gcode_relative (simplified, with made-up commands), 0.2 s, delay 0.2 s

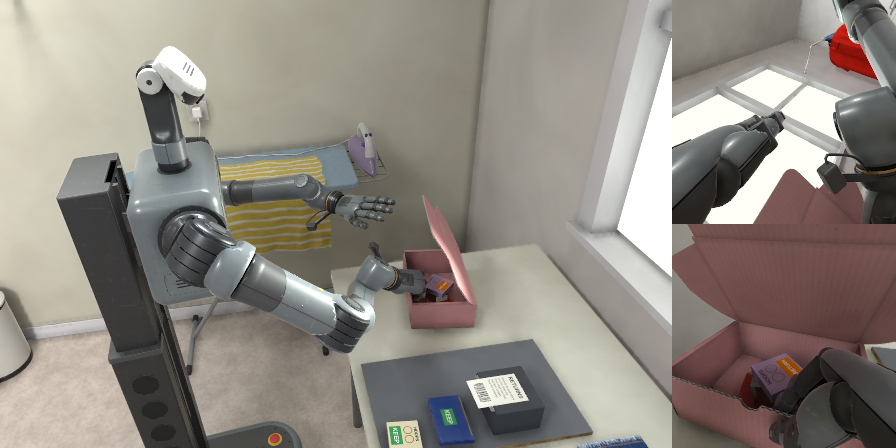R 601 91 76, 15 53 -84, 97 -25 1, 0, tips 17 38 123, 24 53 125, 6 54 124, -13 53 121. L 523 125 273, 70 -44 -56, -14 69 -71, 28, tips 58 -103 74, 33 -142 96, 6 -153 101, -22 -144 97. Base. Camera 159 -996 1034, 18 83 -53, 97 -24 -5

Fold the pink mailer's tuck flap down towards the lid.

T1 G91 G1 X-15.0 Y1.7 Z0.0 A0.2 B0.4 C1.0 S0.3
